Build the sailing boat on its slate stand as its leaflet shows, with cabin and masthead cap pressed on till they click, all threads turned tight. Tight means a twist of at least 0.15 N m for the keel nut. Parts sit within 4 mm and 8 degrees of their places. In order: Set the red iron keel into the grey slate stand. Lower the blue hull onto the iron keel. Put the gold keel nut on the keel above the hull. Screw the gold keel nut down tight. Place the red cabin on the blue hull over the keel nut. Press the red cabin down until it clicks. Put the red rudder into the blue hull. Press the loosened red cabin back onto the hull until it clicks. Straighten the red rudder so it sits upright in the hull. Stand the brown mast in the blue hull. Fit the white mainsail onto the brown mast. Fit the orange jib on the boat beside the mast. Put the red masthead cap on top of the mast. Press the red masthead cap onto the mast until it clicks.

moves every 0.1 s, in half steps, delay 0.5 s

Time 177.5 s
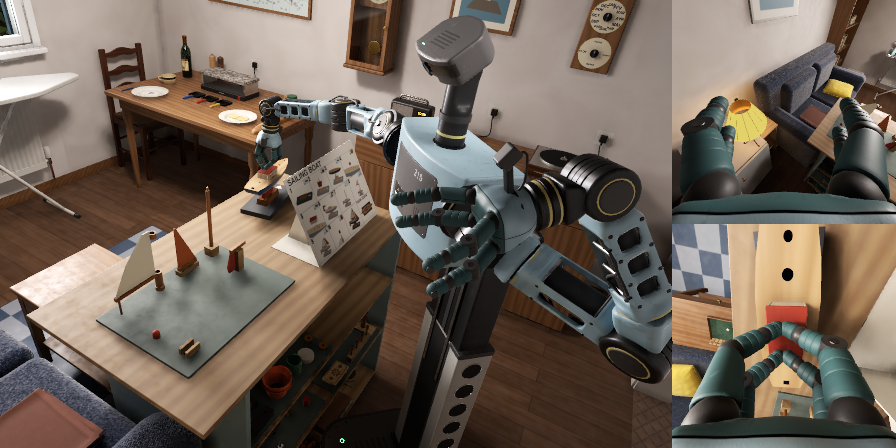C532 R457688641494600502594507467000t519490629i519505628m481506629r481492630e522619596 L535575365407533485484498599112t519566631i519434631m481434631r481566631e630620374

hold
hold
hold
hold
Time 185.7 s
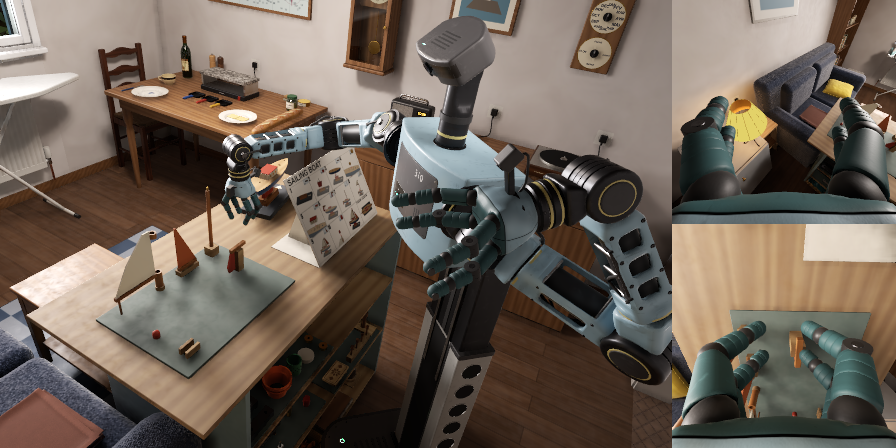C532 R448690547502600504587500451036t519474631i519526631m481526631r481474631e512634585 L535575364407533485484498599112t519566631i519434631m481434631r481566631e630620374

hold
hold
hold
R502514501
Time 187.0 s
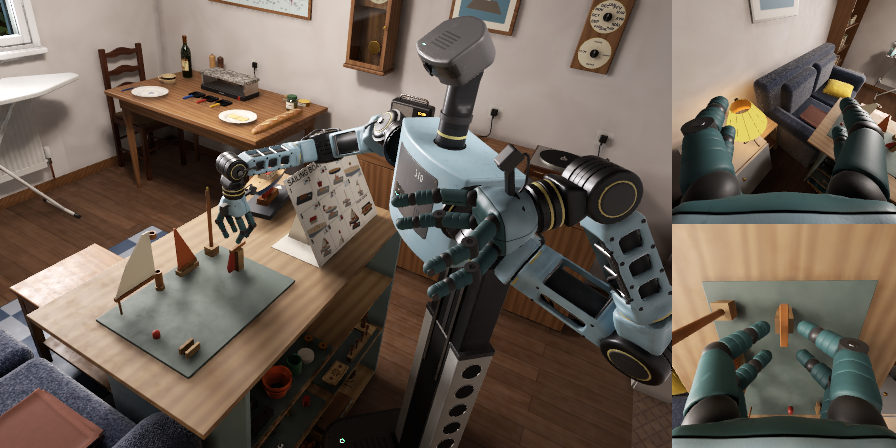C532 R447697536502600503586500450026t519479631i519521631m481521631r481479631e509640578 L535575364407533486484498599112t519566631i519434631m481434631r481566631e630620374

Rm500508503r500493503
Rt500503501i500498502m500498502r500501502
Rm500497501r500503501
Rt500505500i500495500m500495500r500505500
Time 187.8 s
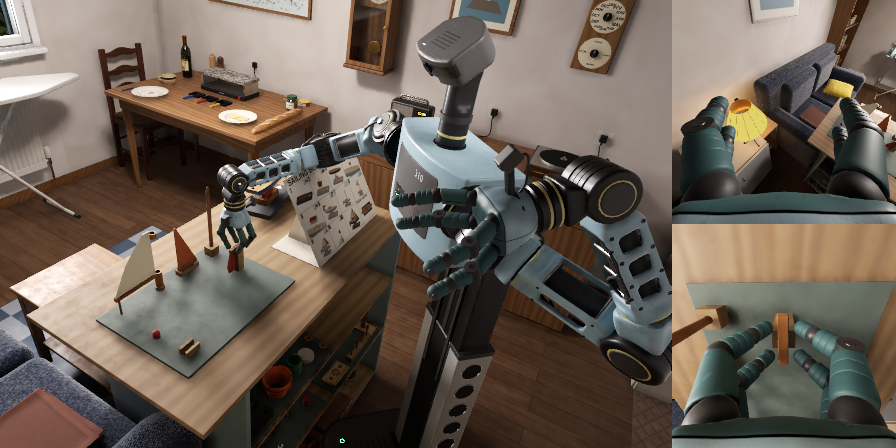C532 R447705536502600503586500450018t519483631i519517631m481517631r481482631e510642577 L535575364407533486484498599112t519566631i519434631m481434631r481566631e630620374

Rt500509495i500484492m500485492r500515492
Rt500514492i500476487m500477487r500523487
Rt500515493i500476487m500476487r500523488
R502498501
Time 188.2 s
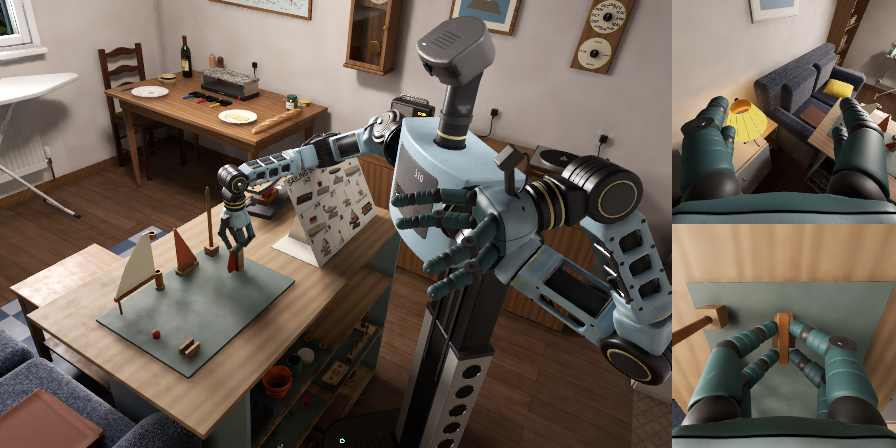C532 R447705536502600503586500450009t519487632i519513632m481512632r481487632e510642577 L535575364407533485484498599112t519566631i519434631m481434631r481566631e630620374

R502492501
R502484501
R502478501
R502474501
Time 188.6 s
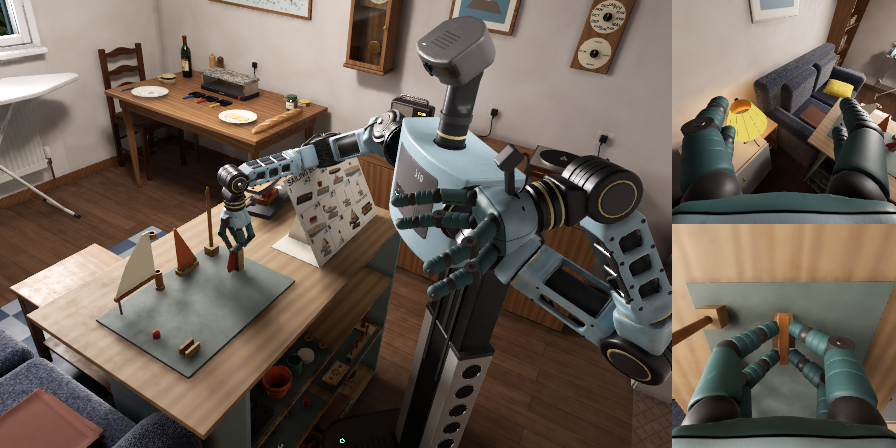C532 R447705536502600503586500450006t519489630i519511631m481511631r481489631e510642577 L535575364407533485484498599112t519566631i519434631m481434631r481566631e630620374

R501464498
R498456495
R497454492
R497460492
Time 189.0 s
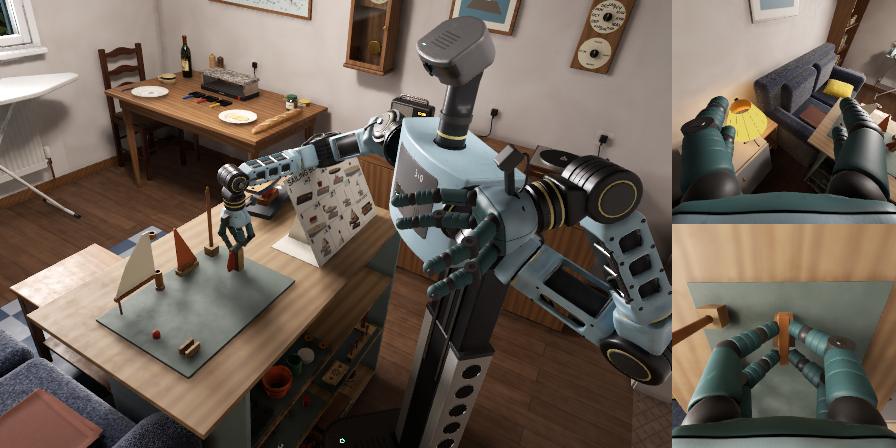C532 R447703536501600503586500450006t519489630i519511631m481511631r481489631e510641578 L535575364407533485484498599112t519566631i519434631m481434631r481566631e630620374

R498472495
hold
hold
hold
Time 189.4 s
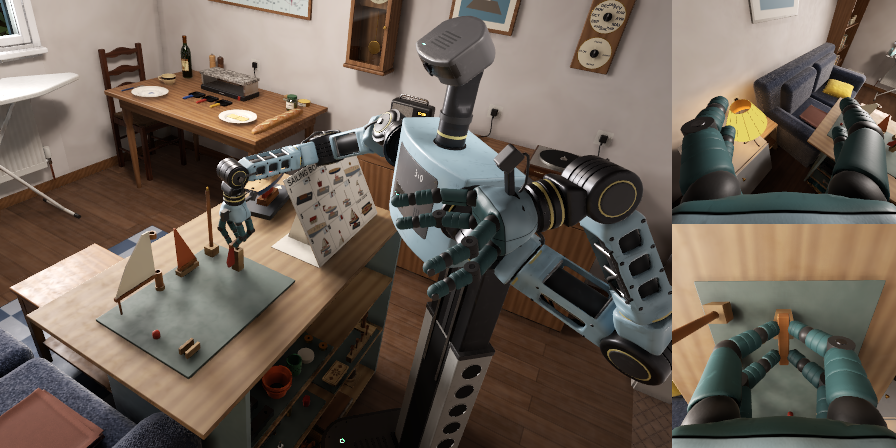C532 R447698536501600503586500450006t519489630i519511631m481511631r481489631e509640578 L535575364407533485484498599112t519566631i519434631m481434631r481566631e630620374

hold
hold
R501476503
R501450509
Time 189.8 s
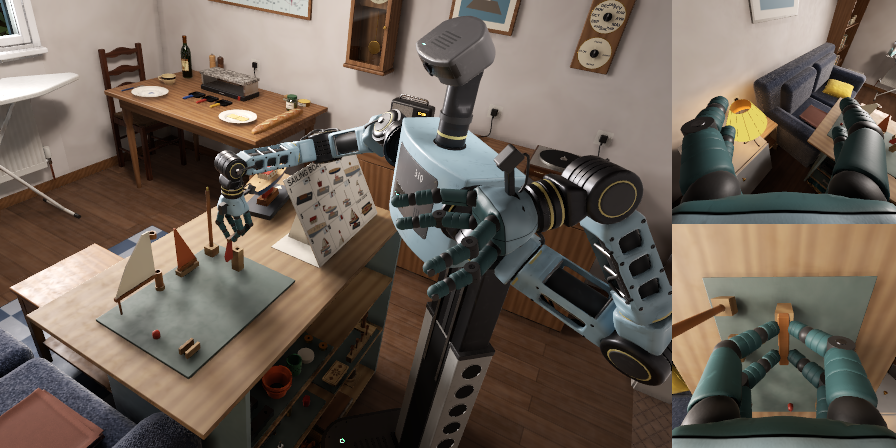C532 R446693535501600503586500450006t519489630i519511631m481511631r481489631e508639578 L535575364407533485484498599112t519566631i519434631m481434631r481566631e630620374

R501418530500498500500
R502402556500496500500
R505404589498494499500
R506420615498492499500
R505444634498490499500
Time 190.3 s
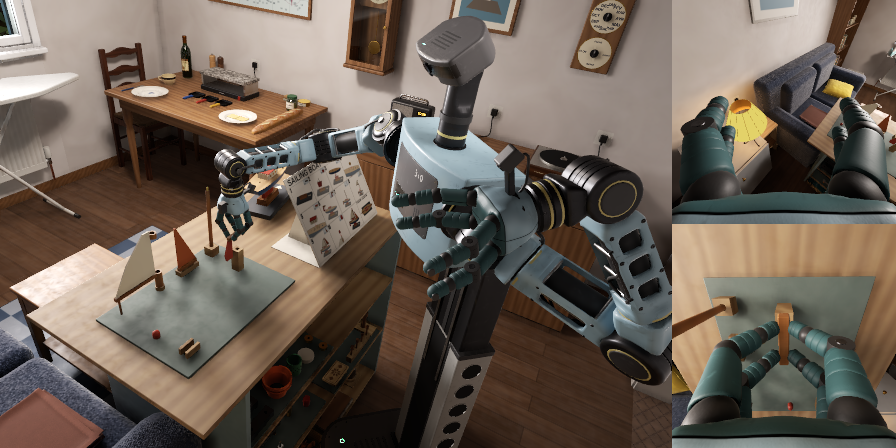C532 R446690535502600503586500450006t519489630i519511631m481511631r481489631e508638578 L535575364407533485484498599112t519566631i519434631m481434631r481566631e630620374

R504464643498490499500
R504482647498490499500
R504496649497490501500
R504508649497490501500
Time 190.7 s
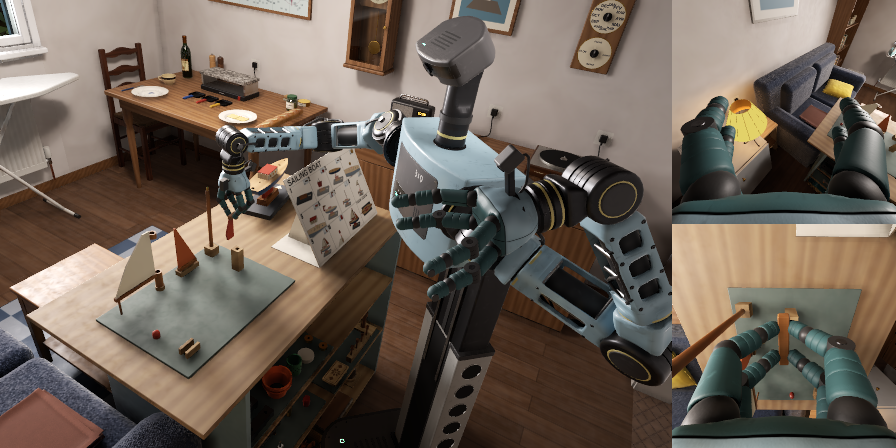C532 R446676547501600502588500452006t519489630i519511631m481511631r481489631e511630585 L535575364407533486484498599112t519566631i519434631m481434631r481566631e630620374

R504518647499490502500
R503528644500490500500
R504540643500490500500
R503554634500490500500
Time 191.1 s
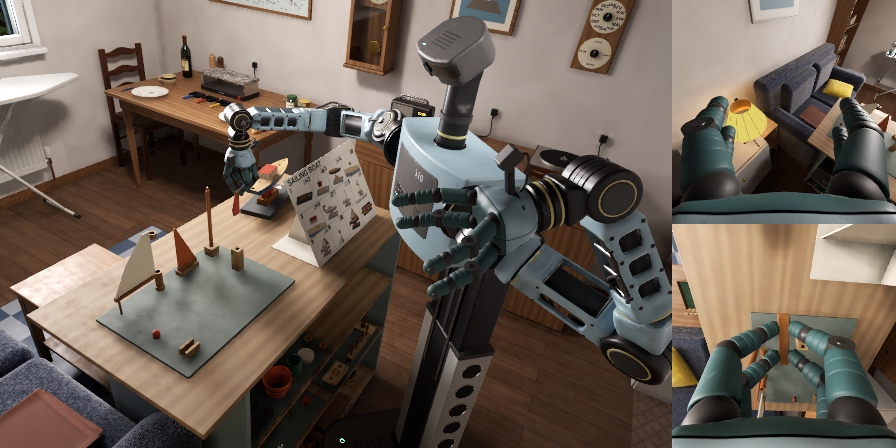C532 R447672570502600501590499457006t519489630i519511631m481511631r481489631e518621594 L535575365407533486484498599112t519566631i519434631m481434631r481566631e630620374

R505564622500490500500
R504566591
R503560559502496501500
R502540529
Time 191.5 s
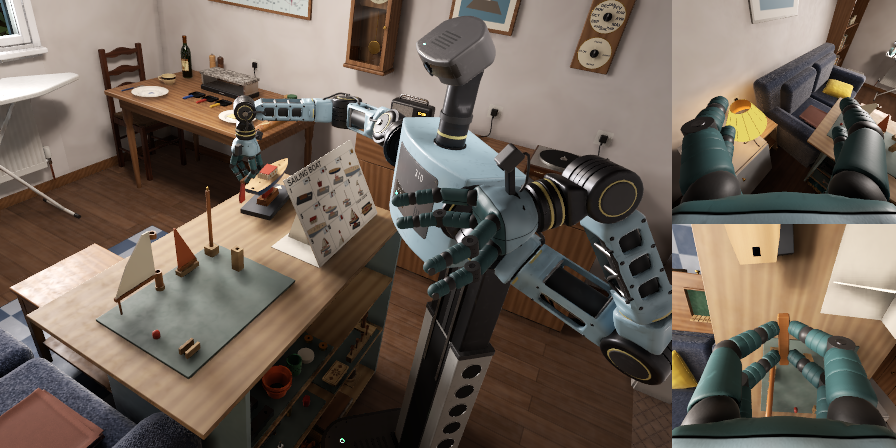C532 R447676594502600499593498463006t519489630i519511631m481511631r481489631e522617597 L535575365407533486484498599112t519566631i519434631m481434631r481566631e630620374

hold
R502506501
hold
hold
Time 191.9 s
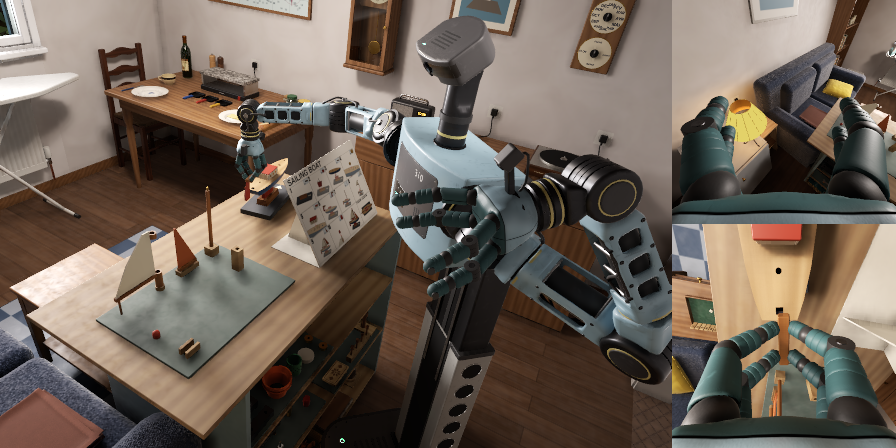C532 R447686611502600498594498467006t519489630i519511631m481511631r481489631e520621595 L535575365407533486484498599112t519566631i519434631m481434631r481566631e630620374

hold
hold
hold
hold
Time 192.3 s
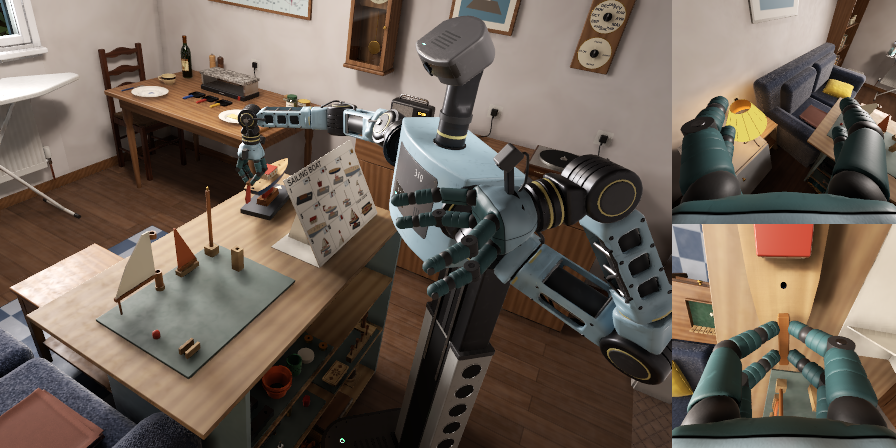C532 R447689613502600499594498467006t519489630i519511631m481511631r481489631e519623594 L535575365407533485484498599112t519566631i519434631m481434631r481566631e630620374

hold
hold
R503498499
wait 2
R503506503
R505514508t500513494i500476486
R505520508
R506522507
R503524503
R504526501
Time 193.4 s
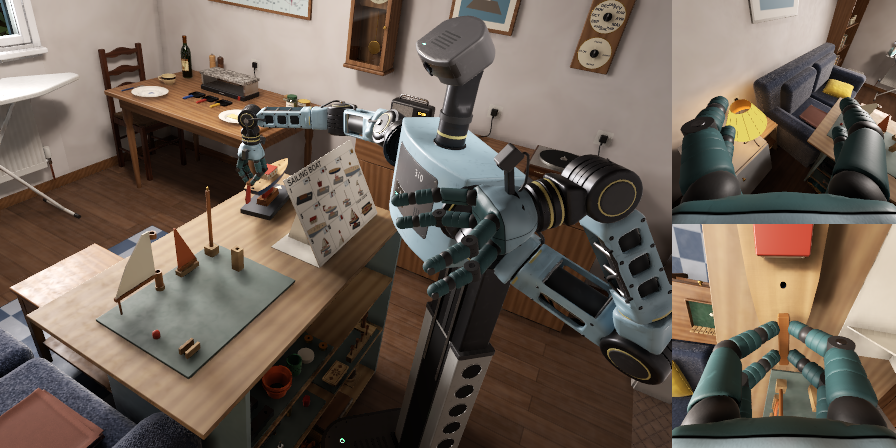C532 R447689613502600499594498467006t519489630i519511631m481511631r481489631e520622594 L535575365407533485484498599112t519566631i519434631m481434631r481566631e630620374

R502520501
hold
hold
hold
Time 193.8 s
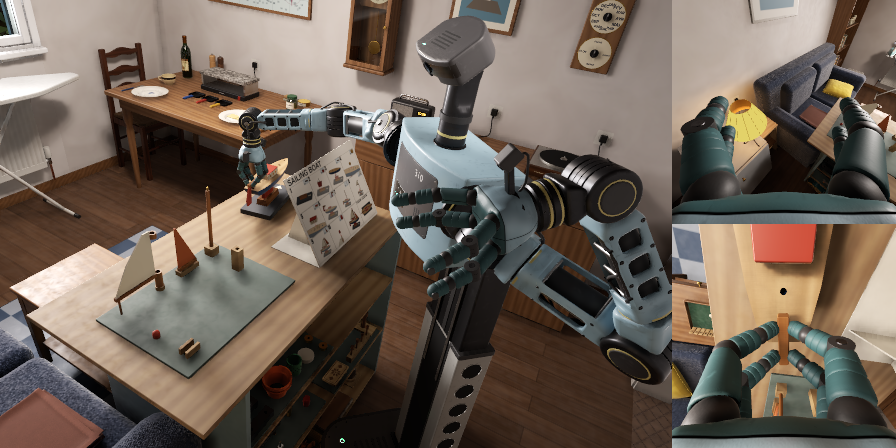C532 R448692614502600499594498467006t519489630i519511631m481511631r481489631e519624593 L535575365407533485484498599112t519566631i519434631m481434631r481566631e630620374

R503498499
hold
R523496553511500498500
R557494650533500491500
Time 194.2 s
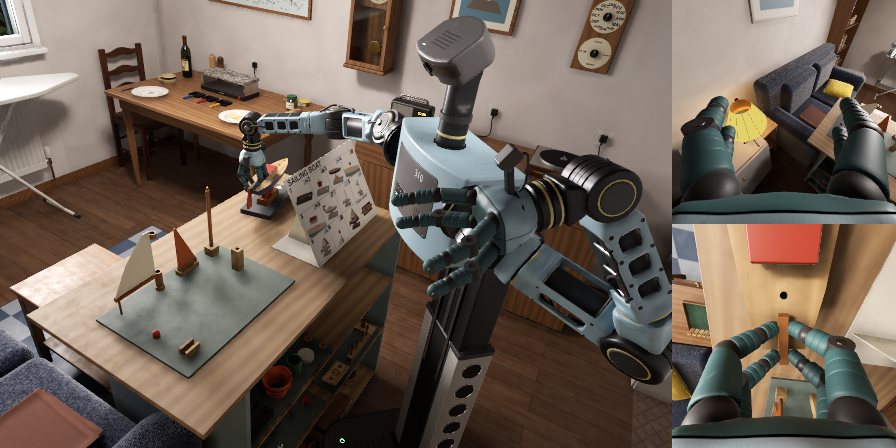C532 R448695614502600499594498467006t519489630i519511631m481511631r481489631e519625593 L535575365407533485484498599112t519566631i519434631m481434631r481566631e630620374

R577494692544502487500t500507498i500488495m500488495r500512495
R569504667537502488500t501500500i500499500m500501501r500501500
R539508596t500493502i500509503m500503501r500498500
Rt500492501i500511503m500504500r500496500
Ri500511503m500505500r500496500
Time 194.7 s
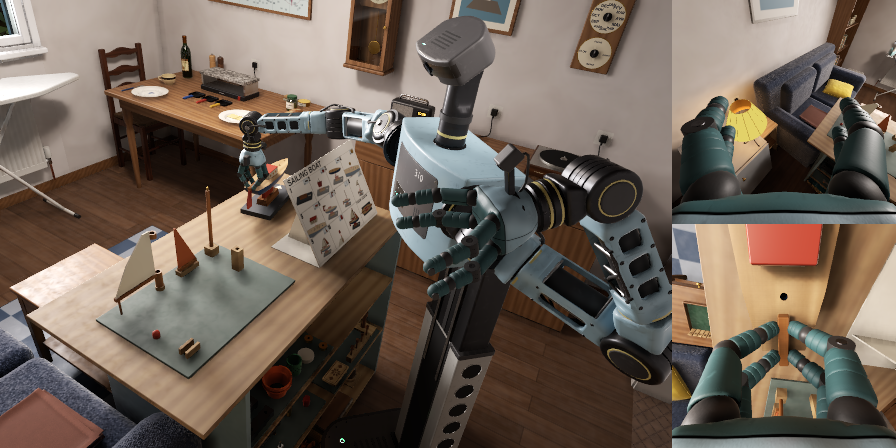C532 R449694619502600503595499467006t518489630i519511631m481510630r481488631e519624593 L535575363407533485484498599112t519566631i519434631m481434631r481566631e630620374

Rt501495501i500511503
Rt501495501i500513504m500505501r500496501
Ri500515504r500495501
R509502521t501488501i500524504m500513501r500487501
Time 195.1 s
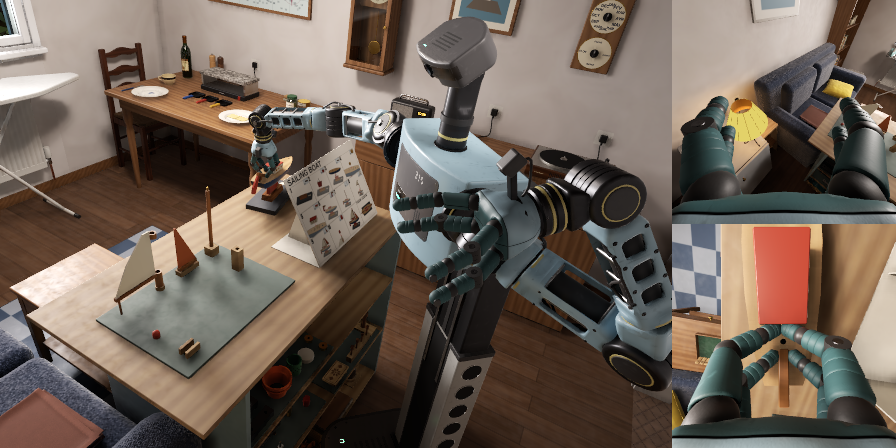C532 R457693638506598517594500467000t518488630i519505628m481512630r481487630e519623593 L536575364407533485484498599112t519566631i519434631m481434631r481566631e630620374

R509488521t501486502i500527505m500514502r500485502
R509468521t501486502i500528504m500514502r500486502
R510446519t501492501i500525503m500504501r500493501
R505438508t500502500i500510501m500498500r500501500
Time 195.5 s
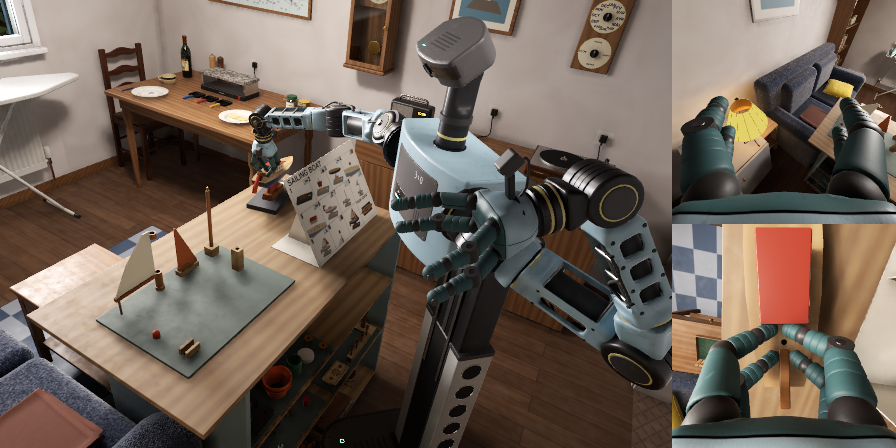C532 R457693638506598518594500467004t518486630i519506627m481514630r481487629e519623593 L535576363407533486484498599112t519566631i519434631m481434631r481566631e630620374

R503438499t500505500i500494500r500504500
R501454492t500505500i500488500
R500472494r500503500
Rm500499500
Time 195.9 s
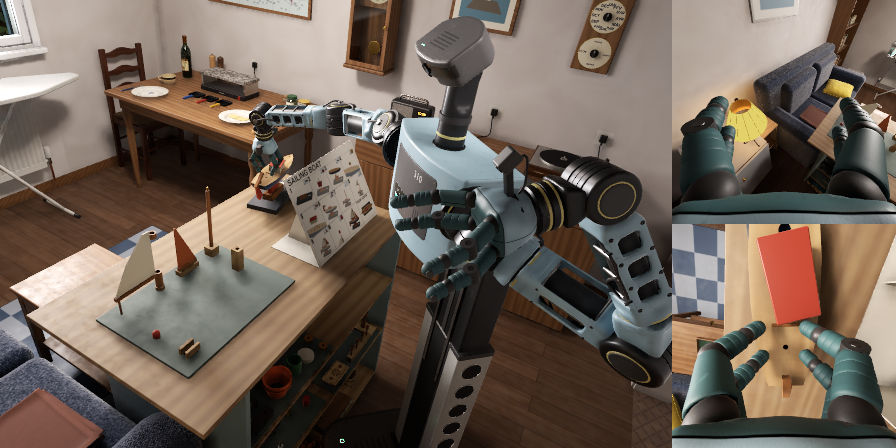C532 R458689641507598519594500466045t519471632i519532632m481527632r481472631e520621595 L535575365407533486484498599112t519566631i519434631m481434631r481566631e630620374

hold
hold
hold
hold
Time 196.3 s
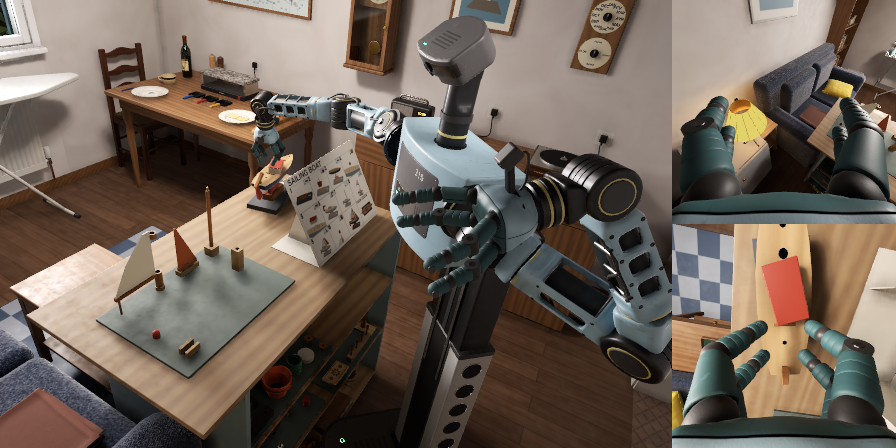C532 R458681641507598519594500466034t519476632i519526632m481524631r481476631e522618596 L535575365407533486484498599112t519566631i519434631m481434631r481566631e630620374

B499499500
B493493500
B483483500
B472472500
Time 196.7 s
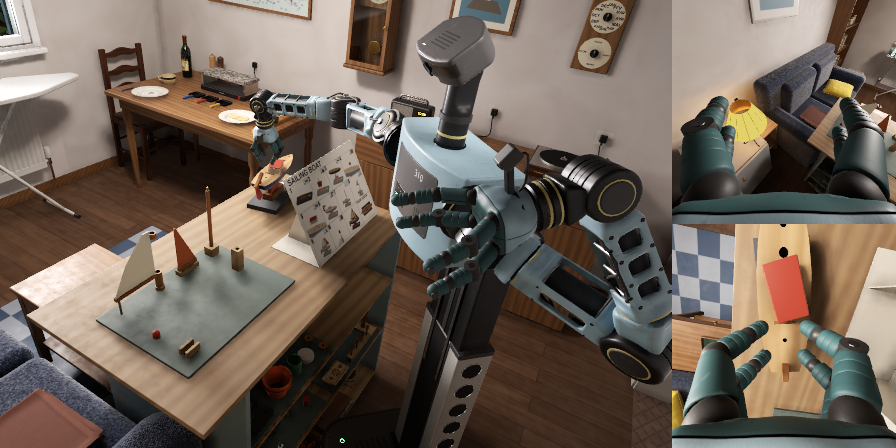C532 R458681641507598519594500466031t519476632i519524632m481524631r481477631e521617596 L535575365407533485484498599112t519566631i519434631m481434631r481566631e630620374

B465465501
B464464501
B469469500
B479480500
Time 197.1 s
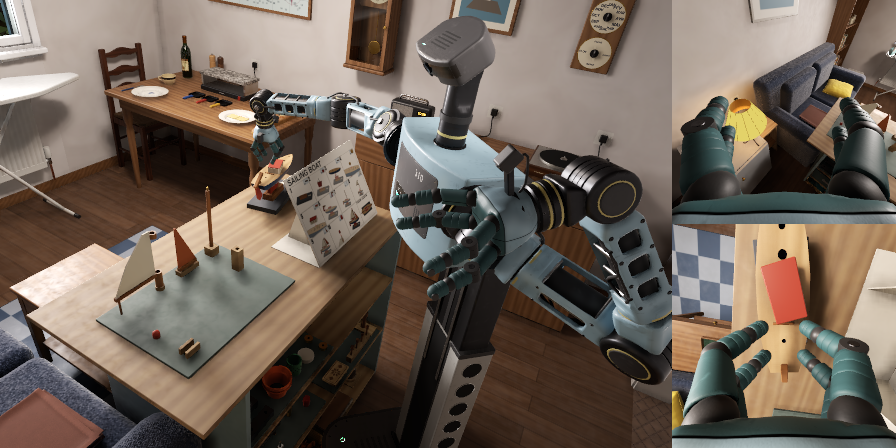C532 R459680643507598520594500466031t519476632i519524632m481524631r481477631e524617600 L536576366407533486484497599112t519566631i519434631m481434631r481566631e632620378

B491492500
hold
hold
hold
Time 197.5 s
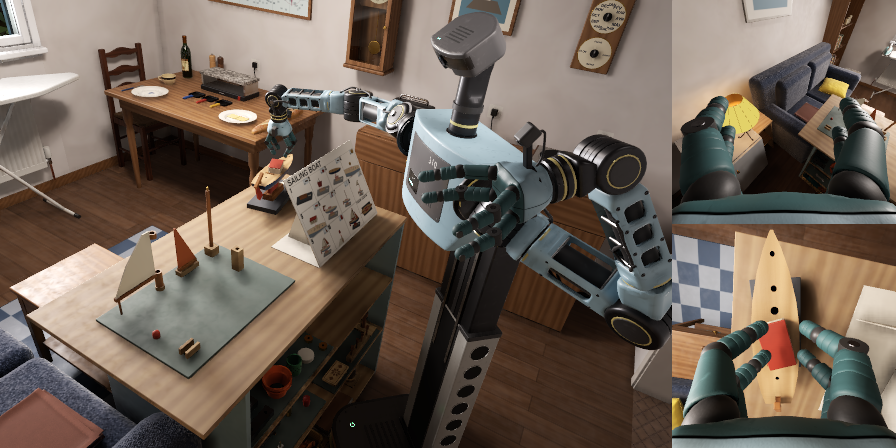C532 R471681664507598518594500466031t519476632i519524632m481524631r481477631e534617617 L549574388406532485484499599112t519566631i519434631m481434631r481566631e643620395

hold
hold
hold
hold
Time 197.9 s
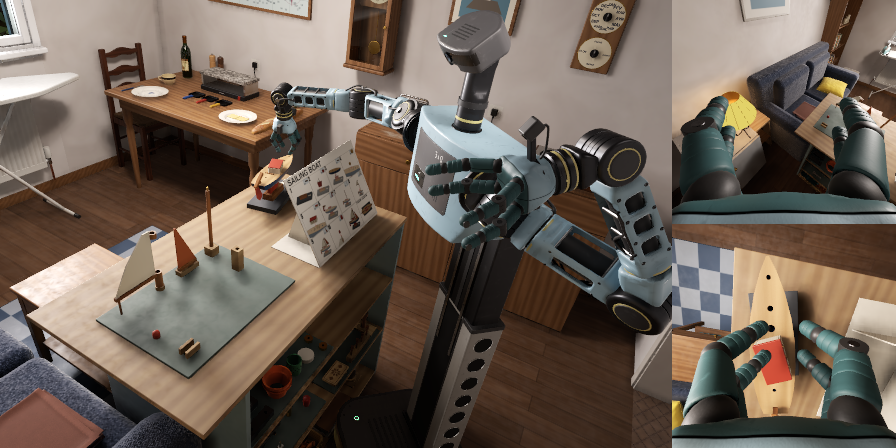C532 R471680663507598519594500467031t519476632i519524632m481524631r481477631e535617620 L549576386407533485484497599112t519566631i519434631m481434631r481566631e644620398

R498496493
hold
hold
hold
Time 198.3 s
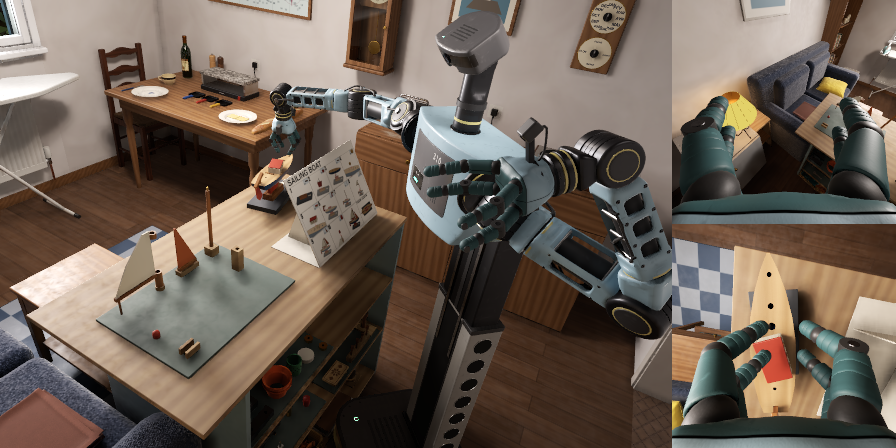C532 R472681665507598519594500466031t519476632i519524632m481524631r481477631e535617619 L550574389407533485484498599112t519566631i519434631m481434631r481566631e644620397

hold
R498502495500496500500t500494500i500506500m500506500r500493500
R492504486497492501500t500486500i500514500m500515500r500485500
R485508477496486500500
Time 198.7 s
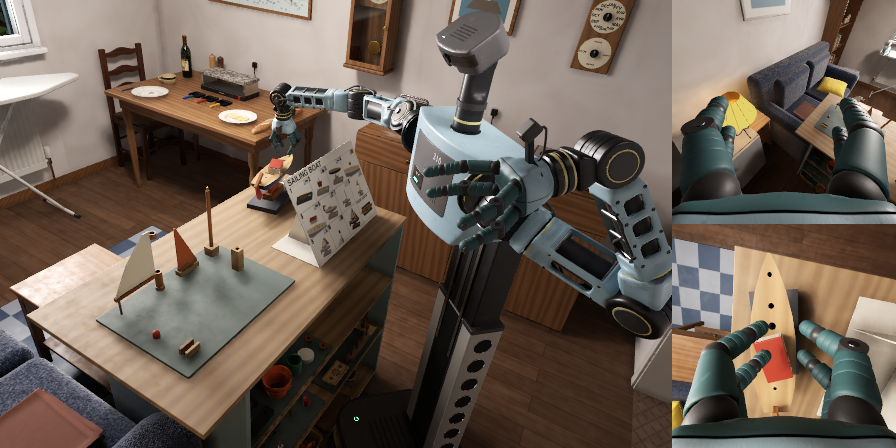C532 R471680664507598519594500466031t519476632i519524632m481524631r481477631e535618619 L549575388407533485484498599112t519566631i519434631m481434631r481566631e644620397

R481512471496480500500i500509499
R478516468496476500500
R476516467495476502500
R478516468493476502500
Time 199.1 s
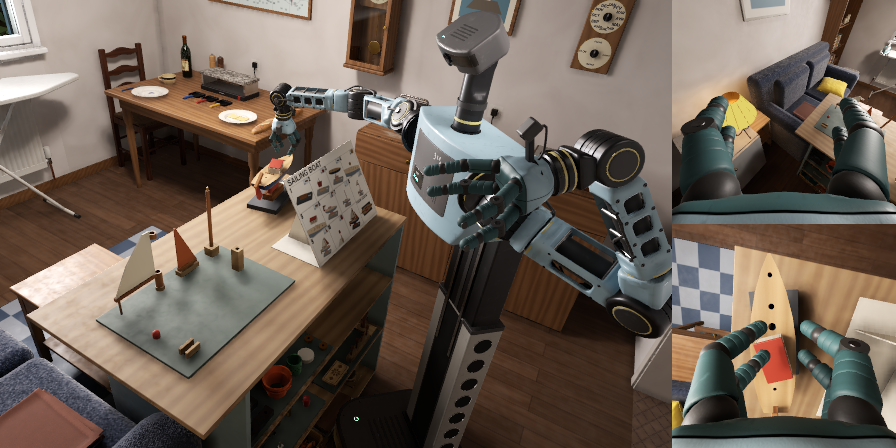C532 R471681664507598519595500468042t519470632i519529632m481529632r481471631e535618619 L549575388407533485484498599112t519566631i519434631m481434631r481566631e644620397

R480514469493478502500
R484514475496482500500
R488512481497488501500
R493516489
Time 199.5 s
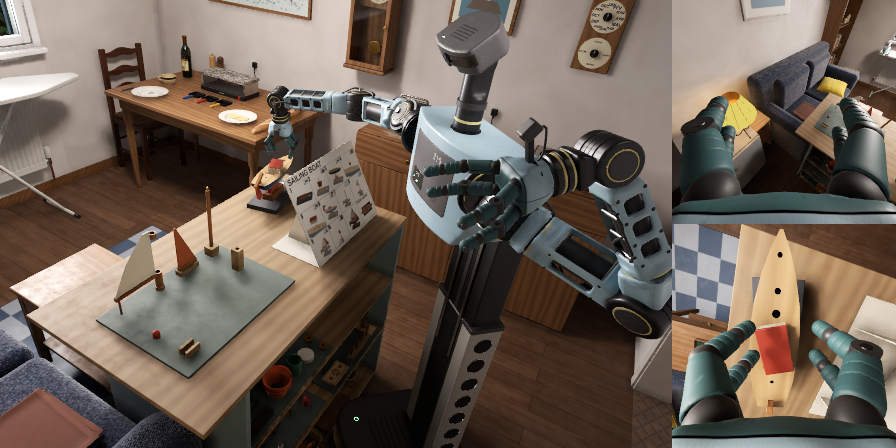C532 R468683659505598517598499478059t519463632i519537631m481538631r481463631e534619619 L549575388407533485484498599112t519566631i519434631m481434631r481566631e644620397

R498520495t500501500i500498500m500499500r500502500
R501524498i500499500r500501500
R502526501
R503526499t500505499i500493499m500493499r500507499
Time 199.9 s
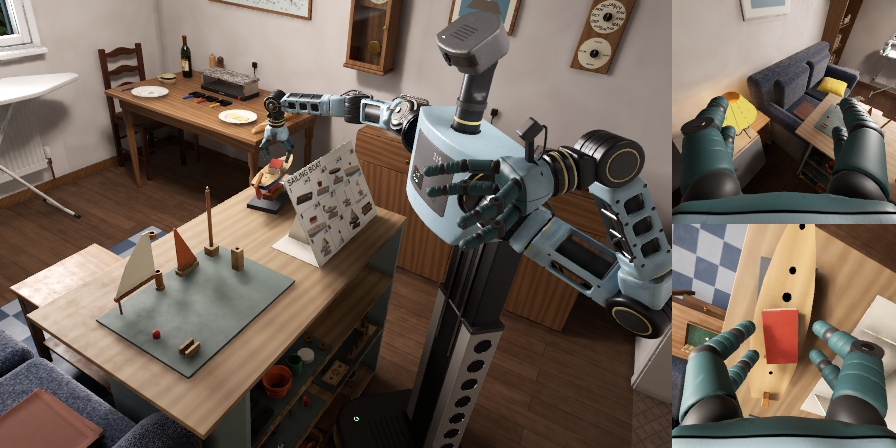C532 R464686654502599514600499490059t519463632i519538631m481538631r481462631e532621617 L549575388407533485484498599112t519566631i519434631m481434631r481566631e644620397

R503524499t500501500i500499500m500498500r500501500
R503518499
Rm500502500
R503504499
